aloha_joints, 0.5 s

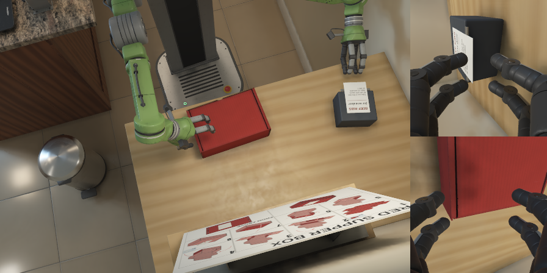R joints 4 15 76 6 73 -126 -51, 586 -116 151, -5 47 -88, -9 88 47, 76, tips 18 -46 146, 18 46 147, -18 46 147, -18 -46 146. L joints 56 -11 50 52 91 -91 -55, 526 469 85, 86 -28 -43, -41 13 -90, 25, tips 19 21 146, 18 -20 147, -18 -20 147, -18 21 146. Torso joints 768. Base. Camera 948 -125 1253, -30 2 -95, 31 95 -8
[0.980, -0.184, 0.872, 0.909, 1.581, -1.587, -0.957, 0.20, 0.019, 0.021, 0.146, 0.018, -0.020, 0.147, -0.018, -0.020, 0.147, -0.018, 0.021, 0.146, 0.073, 0.259, 1.328, 0.110, 1.276, -2.207, -0.885, 0.60, 0.018, -0.046, 0.146, 0.018, 0.046, 0.147, -0.018, 0.046, 0.147, -0.018, -0.046, 0.146, 0.768, 0.000, 0.000, 0.000]

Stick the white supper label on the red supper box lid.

[0.910, -0.123, 0.828, 0.872, 1.540, -1.497, -0.978, 0.20, 0.019, 0.021, 0.146, 0.018, -0.021, 0.147, -0.018, -0.021, 0.147, -0.018, 0.021, 0.146, 0.073, 0.261, 1.325, 0.110, 1.275, -2.206, -0.885, 0.52, 0.018, -0.041, 0.146, 0.018, 0.041, 0.147, -0.018, 0.041, 0.147, -0.018, -0.041, 0.146, 0.768, 0.000, 0.000, 0.000]
